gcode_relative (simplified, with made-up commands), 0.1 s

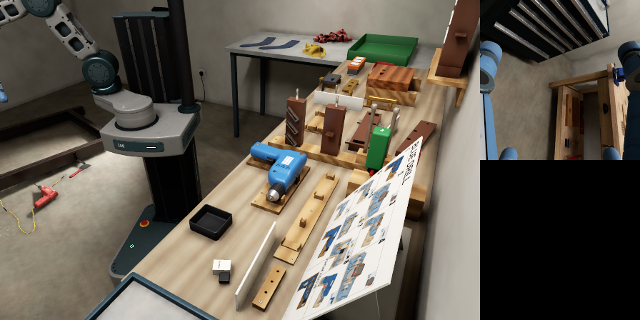R 352 -332 310, 77 40 -50, 58 -76 29, 160, tips 0 -93 158, 93 0 158, 0 93 158, -93 0 158. Base. Camera 1056 552 624, -82 -15 -55, -15 99 -3

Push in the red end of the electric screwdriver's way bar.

G91 G1 X0.3 Y0.2 Z0.3
M100 (base) 9.2 0.2 2.3
